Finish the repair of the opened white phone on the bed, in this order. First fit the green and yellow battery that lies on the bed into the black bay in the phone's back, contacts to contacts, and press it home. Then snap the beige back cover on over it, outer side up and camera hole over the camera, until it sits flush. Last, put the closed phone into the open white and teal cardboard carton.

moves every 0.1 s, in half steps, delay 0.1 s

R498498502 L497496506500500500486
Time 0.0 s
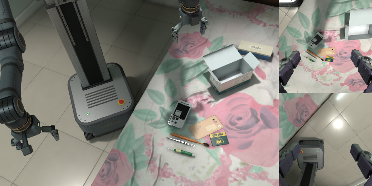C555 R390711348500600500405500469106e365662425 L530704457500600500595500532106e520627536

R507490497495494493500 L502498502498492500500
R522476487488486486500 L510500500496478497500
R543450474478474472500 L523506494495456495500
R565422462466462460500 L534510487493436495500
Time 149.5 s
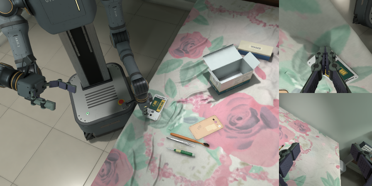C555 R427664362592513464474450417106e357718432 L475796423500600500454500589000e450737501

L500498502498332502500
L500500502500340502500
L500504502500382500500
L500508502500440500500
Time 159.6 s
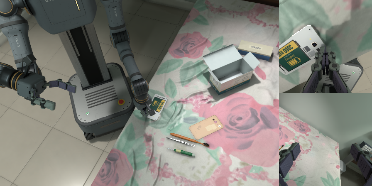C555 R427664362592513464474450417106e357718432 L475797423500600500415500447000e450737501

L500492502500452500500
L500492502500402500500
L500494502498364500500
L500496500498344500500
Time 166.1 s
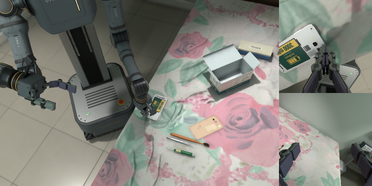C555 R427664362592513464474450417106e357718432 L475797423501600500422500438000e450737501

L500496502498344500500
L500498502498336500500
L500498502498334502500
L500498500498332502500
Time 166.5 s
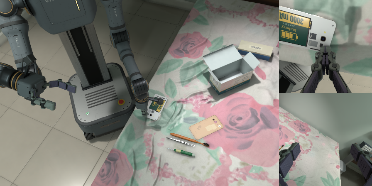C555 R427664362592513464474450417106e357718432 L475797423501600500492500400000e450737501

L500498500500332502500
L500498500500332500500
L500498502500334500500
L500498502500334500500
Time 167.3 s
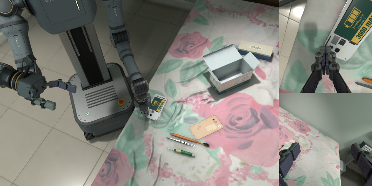C555 R427664362592513464474450417106e357718432 L475797423501600500599499514000e450737501

L498498500498332502500
L500498500498332502500
L500498502500332502500
L500498502500332502500
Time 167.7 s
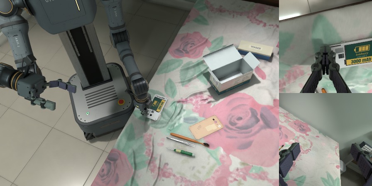C555 R427664362592513464474450417106e357718432 L475796423501600499551500586000e450737501

L500498502500334500500
L500498502500334500500
L500498502498334500500
L500498500498332500500
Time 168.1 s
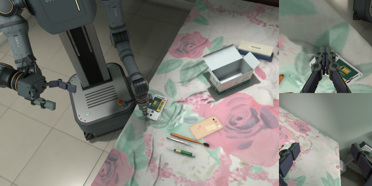C555 R427664362592513464474450417106e357718432 L475796423500600500475500597000e450737501

L500500500498332500500
L500498500498332500500
L500500502498340502500
L500504502498382500500
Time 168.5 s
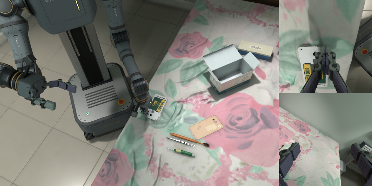C555 R427664362592513464474450417106e357718432 L475797423501600500405501531000e450737501

L500510502500440500500
L500508502500520500500
L500504500500588500500
L500504502500634500500
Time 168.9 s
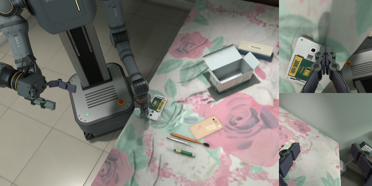C555 R427664362592513464474450417106e357718432 L475797423501600500400501502000e450737501

L500504502502658500500
L500504502502666498500
L500504502502670498500
L500504502500670500500
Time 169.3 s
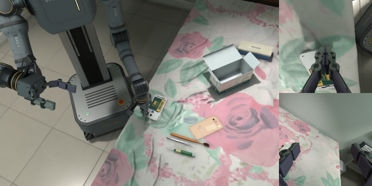C555 R427664362592513464474450417106e357718432 L475797423501600500432501574000e450737501

L500504502502670500500
L499504504502670500500
L499504504502670498500
L501504504500670498500
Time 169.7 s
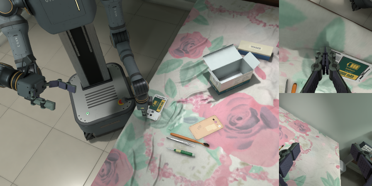C555 R427664362592513464474450417106e357718432 L475797423500600500515500599000e450737501

L501504504500670498500
L502504502502670498500
L502504502502670498500
L502504502502670498500
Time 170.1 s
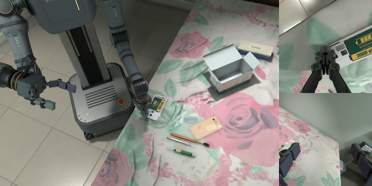C555 R427664362592513464474450417106e357718432 L475797423501600499587500550000e450737501

L502504502502670500500
L502504502502670500500
L502504502500670498500
L502504502500670498500
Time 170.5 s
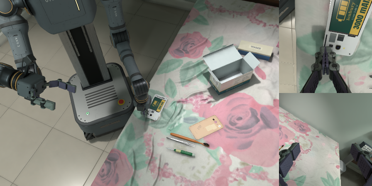C555 R427664362592513464474450417106e357718432 L475797423500600500593500463000e450737500

L502504502500670498500
L502504502500670498500
L502504502500670498500
L502504502500670498500
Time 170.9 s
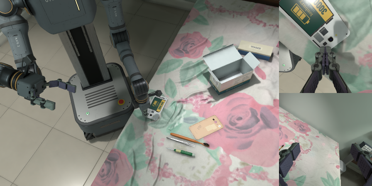C555 R427664362592513464474450417106e357718432 L475797423500600500529499404000e450737501

L502504502500670498500
L502504502502670498500
L502504502502662498500
L501504504502620498500
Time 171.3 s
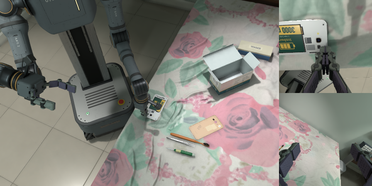C555 R427664362592513464474450417106e357718432 L475797423500600499444500417000e450737501

L501504504500572500500
hold
hold
hold
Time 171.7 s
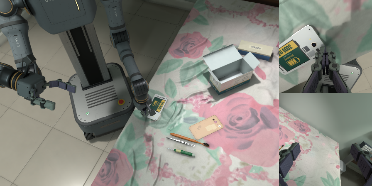C555 R427664362592513464474450417106e357718432 L475797423500600499416500446000e450737501

hold
L501488504
L501476504500494498500
L502472502500456500500
L502480500500410500500
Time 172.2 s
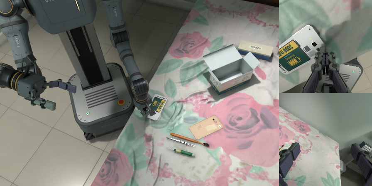C555 R427664362592513464474450417106e357718432 L475797423500600500415500447000e450737501

L504490499500374500500
L507496497500356500500
L509498495500348500500
L511498496498344500500
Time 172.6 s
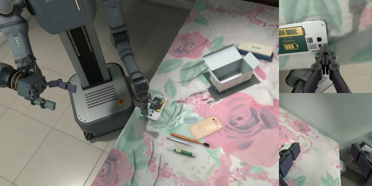C555 R427664362592513464474450417106e357718432 L476794423501600500456500410000e450737500

L513498496498344500500
L515500494498344500500
L517500493498344502500
L518500491498344502500
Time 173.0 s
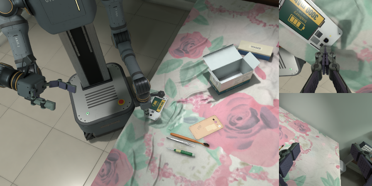C555 R427664362592513464474450417106e357718432 L478794422501600500537499407000e452737500

L520498491500344502500
L519498493500344502500
L522498491500344500500
L520498491498344500500
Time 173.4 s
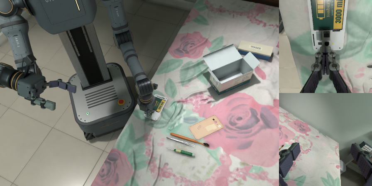C555 R427664362592513464474450417106e357718432 L481794420500600500594500465000e455736498

L520500491498344500500
L519500493498344500500
L519500493500342500500
L517498493500342502500
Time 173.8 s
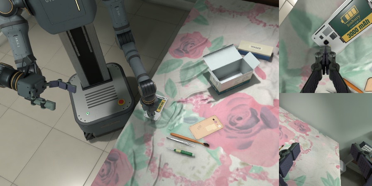C555 R427664362592513464474450417106e357718432 L484795419501600500589500546000e457736496

L515498492498344502500
L513498494498344500500
L513498494498344500500
L511498496500344500500
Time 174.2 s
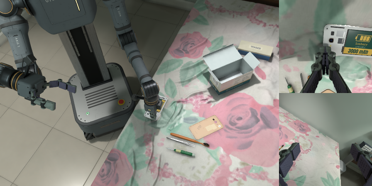C555 R427664362592513464474450417106e357718432 L486795418500600500525500597000e460735495

L509498497500344500500
L506498499498344500500
L502498500498346500500
L500498500498346500500
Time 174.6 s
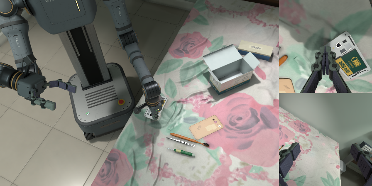C555 R427664362592513464474450417106e357718432 L488795417500600500445500583000e461734494

L500498502498346502500
L500498502498352502500
L500498502500390500500
L500498502500436500500
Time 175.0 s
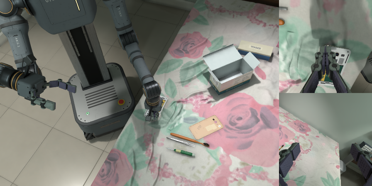C555 R427664362592513464474450417106e357718432 L488795417500600499401500516000e461734494

hold
hold
hold
hold
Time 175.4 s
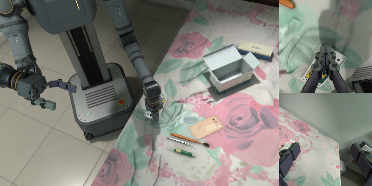C555 R427664362592513464474450417106e357718432 L488795417500600500401500489000e461734494

L498504500
L498512498
L498514498500498500500
L500514500500506500500
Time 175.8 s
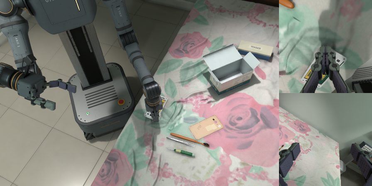C555 R427664362592513464474450417106e357718432 L488795417500600500401500489000e461734494

L500508500500548500500
L500504500500598500500
L500502502500638500500
L500502502500658500500
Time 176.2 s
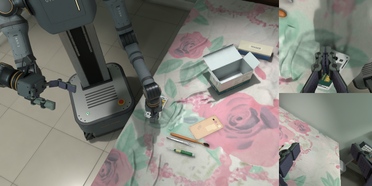C555 R427664362592513464474450417106e357718432 L488797416500600500400500507000e461734493

L500502502500666500500
L500502502500668500500
L500502502500668500500
L500502502500668500500
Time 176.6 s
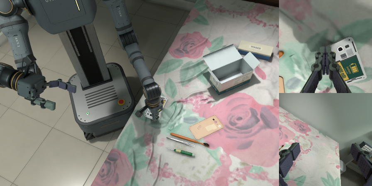C555 R427664362592513464474450417106e357718432 L488797416500600500449500586000e461734493

L500502502500668498500
L500502502500668498500
L500502502500670498500
L502502502500670500500
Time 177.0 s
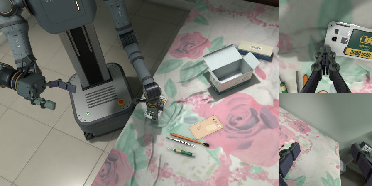C555 R427664362592513464474450417106e357718432 L488797416500600499535500594000e461734493

L502502500500670500500
L502502500500668500500
L500502500500668498500
L500502502500668498500
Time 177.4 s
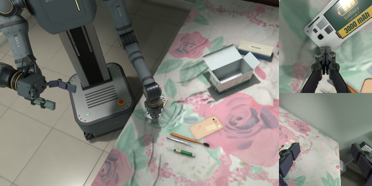C555 R427664362592513464474450417106e357718432 L488797416500600499595501531000e461734493

L500502502500668498500
L500502502500670498500
L500502502500670500500
L500502502500670500500
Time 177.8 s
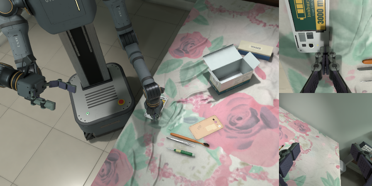C555 R427664362592513464474450417106e357718432 L488797416500600500583500445000e461734493

L500502502500668500500
L500502502500668498500
L502502502500668498500
L502502502500668498500
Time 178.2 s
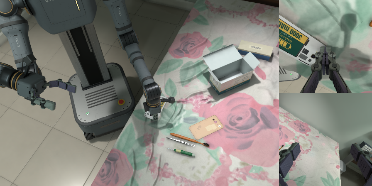C555 R427664362592513464474450417106e357718432 L488797416500600500509500400000e461734493

L502502502500668500500
L502502502500660500500
L500502502500620500500
hold
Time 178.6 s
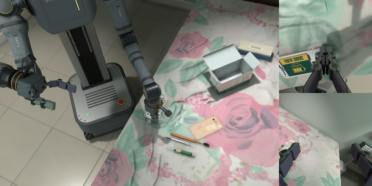C555 R427664362592513464474450417106e357718432 L488797416500600500430500429000e461734493

L500502502500532500500
hold
hold
hold
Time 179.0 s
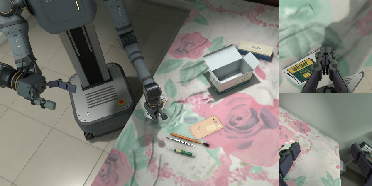C555 R427664362592513464474450417106e357718432 L488797416500600500416500445000e461734493

L500496500
L500492500500492500500
L500490500500450500500
L500492502500402500500
L500494502500364500500
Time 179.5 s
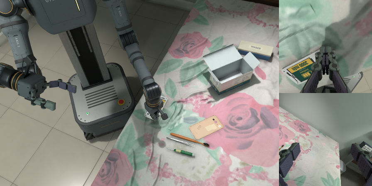C555 R427664362592513464474450417106e357718432 L488797416500600500419500441000e461734493

L500498502500344500500
L500498500500336500500
L500498500500334500500
L500498500498332500500
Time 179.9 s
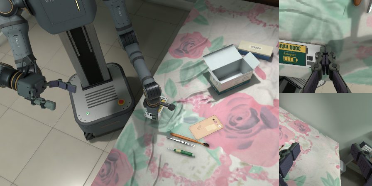C555 R427664362592513464474450417106e357718432 L488796416500600500483500401000e461734493

L500498502500332500500
L500498502500332500500
L500498502500334500500
L500498502500334500500
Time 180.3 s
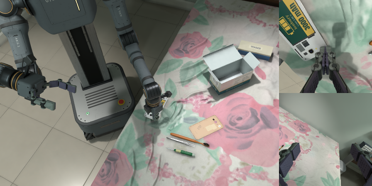C555 R427664362592513464474450417106e357718432 L488796416500600500566500425000e461734493

L500498502500332500500
L500498502500332500500
L500498500500332500500
L498498500498332500500
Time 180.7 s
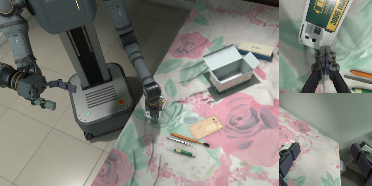C555 R427664362592513464474450417106e357718432 L488796416500600500600500505000e461734493

L498498500498332500500
L498498502498334500500
L500498502500334502500
L500498502500334502500
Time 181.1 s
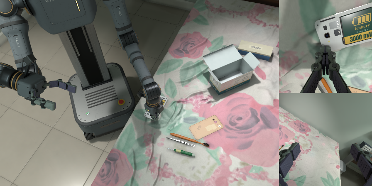C555 R427664362592513464474450417106e357718432 L488796416501600500558500581000e461734493

L500498502500332502500
L500498502500332500500
L500498502500332500500
L500498502500332500500
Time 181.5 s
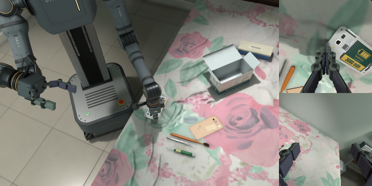C555 R427664362592513464474450417106e357718432 L488796416500600500473500596000e461734493

L500498500498332500500
L500498500498332500500
L500498500500342500500
L500504502500382500500
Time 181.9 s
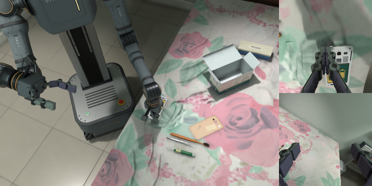C555 R427664362592513464474450417106e357718432 L488796416500600500408500539000e461734493

L500508502500440500500
L500508502500520500500
L498504502500588500500
L498504502500634500500
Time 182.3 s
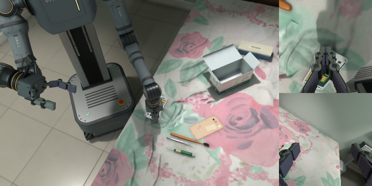C555 R427664362592513464474450417106e357718432 L488797416500600500400500495000e461734493

L498504502500658500500
L500504502500666500500
L500504502500668500500
L500504502500670500500
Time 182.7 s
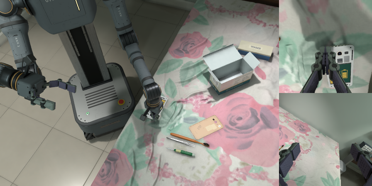C555 R427664362592513464474450417106e357718432 L488797416500600500423500564000e461734493

L500502502500670498500
L500502502500670498500
L500502502500670498500
L502502502500670500500
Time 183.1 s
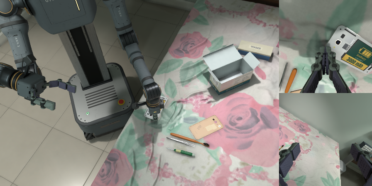C555 R427664362592513464474450417106e357718432 L488797416500600499502501600000e461734493

L502504502500670500500
L502504502500670500500
L502504502500670498500
L500502502500670498500
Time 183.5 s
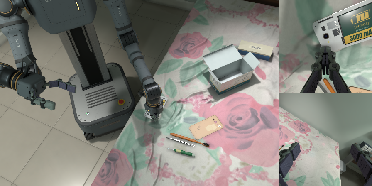C555 R427664362592513464474450417106e357718432 L488797416500600499579501561000e461734493

L500502502500670498500
L500502502500670498500
L500502502500670498500
L500504502500670498500
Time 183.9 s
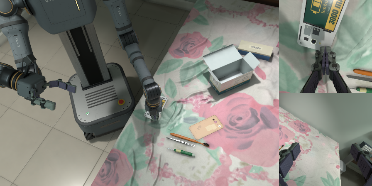C555 R427664362592513464474450417106e357718432 L488797416500600500599500487000e461734493

L500504502500670500500
L500504502500670500500
L502502500500670500500
L502502500500670498500
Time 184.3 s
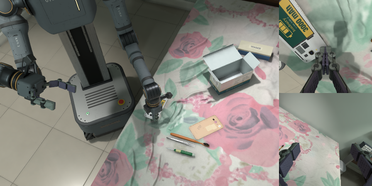C555 R427664362592513464474450417106e357718432 L488797416500600500542500409000e461734493

L502502502500670498500
L500504502500670498500
L500504502500662500500
L500502502500620500500
